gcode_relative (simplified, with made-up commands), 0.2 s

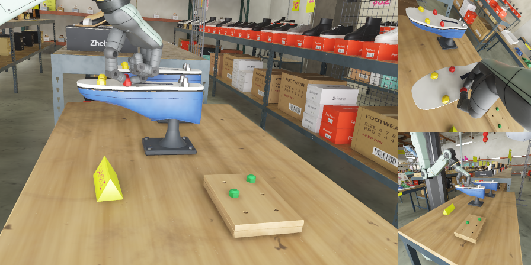R 212 394 160, 2 -14 -99, -15 98 -14, 4, tips 23 39 128, 24 71 131, 8 52 89, -14 49 79. Base. Camera 932 64 297, -77 56 -29, 57 82 6

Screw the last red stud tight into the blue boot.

G91 G1 X-0.5 Y-1.7 Z0.1 A-0.5 B-0.2 C-16.3 S0.0
M100 (thumb) 1.0 6.9 -2.5
M100 (index) 1.7 -6.0 -3.2
M100 (middle) 0.0 -1.0 -2.0
M100 (ring) 0.0 0.0 -2.0
